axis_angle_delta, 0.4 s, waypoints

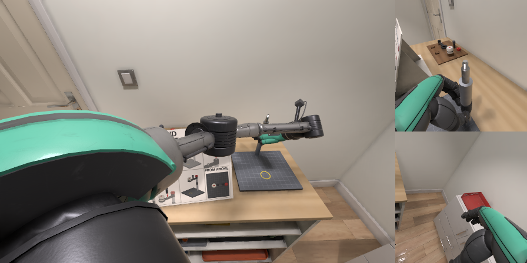R 386 -299 388, 0 0 -100, 100 0 0, 96, tips 15 -12 123, 21 106 124, 4 106 125, -13 107 122, -28 104 102. L 621 305 141, 42 34 -84, 63 -77 0, 17, tips 14 -30 124, 24 -63 126, 6 -60 125, -10 -42 56, -22 -42 51. Base. Head 52 36. Camera 77 69 592, 47 63 -61, 78 -62 -4

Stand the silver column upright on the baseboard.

left position: 0.1 0.2 0.1; rotation: -0.02 -0.02 -1.00 14.1; gripper: 0.2; thumb: 0.3 -1.9 -0.6; index: -0.1 1.1 -0.4; middle: 0.0 0.9 -0.4; ring: 0.0 0.1 0.1; little: 0.0 0.0 0.0
base: 0.0 0.0 0.0
